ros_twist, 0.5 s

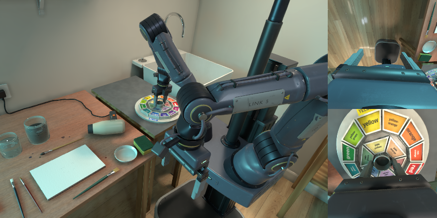R 25 -476 47, 1 -6 -100, -100 2 -1, 56. L 427 126 278, 0 0 -100, 0 -100 0, 110. Base. Camera 715 363 720, -55 -63 -55, -79 60 10

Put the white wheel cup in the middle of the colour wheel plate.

right_twist: {linear: {x: 0.004, y: 0.020, z: 0.066}, angular: {x: 0.00, y: 0.00, z: 0.00}}
right_gripper: {position: 0.096}
left_twist: {linear: {x: 0.000, y: 0.000, z: 0.000}, angular: {x: 0.00, y: 0.00, z: 0.00}}
left_gripper: {position: 0.110}
cmd_vel: {linear: {x: 0.000, y: 0.000}, angular: {z: 0.000}}
